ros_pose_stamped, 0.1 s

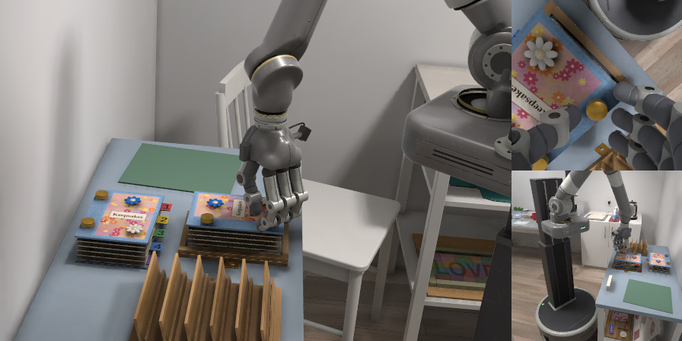R 334 317 102, -4 1 -100, -97 22 4, 32, tips 0 -29 176, 30 26 178, 0 26 178, -30 25 178. Base. Camera -428 1441 866, 51 -73 -45, -79 -60 7
pose: {position: {x: 0.3336, y: 0.3172, z: 0.1016}, orientation: {x: 0.624, y: -0.781, z: -0.016, w: 0.015}}
gripper: {position: 0.0317}
thumb: {thumb_x: 0.0000, thumb_y: -0.0289, thumb_z: 0.1762}
index: {index_x: 0.0303, index_y: 0.0260, index_z: 0.1781}
middle: {middle_x: 0.0000, middle_y: 0.0262, middle_z: 0.1780}
ring: {ring_x: -0.0303, ring_y: 0.0254, ring_z: 0.1780}
base: {forward: 0.0000, left: 0.0000, turn_left: 0.000}

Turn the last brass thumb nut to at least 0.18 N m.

pose: {position: {x: 0.3331, y: 0.3175, z: 0.0999}, orientation: {x: 0.793, y: -0.608, z: -0.013, w: 0.018}}
gripper: {position: 0.0316}
thumb: {thumb_x: 0.0000, thumb_y: -0.0293, thumb_z: 0.1757}
index: {index_x: 0.0303, index_y: 0.0263, index_z: 0.1779}
middle: {middle_x: 0.0000, middle_y: 0.0266, middle_z: 0.1779}
ring: {ring_x: -0.0303, ring_y: 0.0254, ring_z: 0.1776}
base: {forward: 0.0002, left: 0.0000, turn_left: 0.000}
